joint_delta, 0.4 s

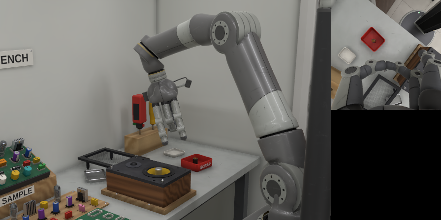R joints 13 26 1 80 -46 105 -173, 570 -171 951, -26 -16 -95, -64 77 4, 0, tips 0 -11 158, 30 94 176, 0 7 160, -30 95 176. Torso joints 573. Base. Camera -342 869 1341, 66 -72 -23, -74 -68 1

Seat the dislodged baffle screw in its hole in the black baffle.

R547584547433477489516501t500505497i500501500m500491494r500500500 B500500500
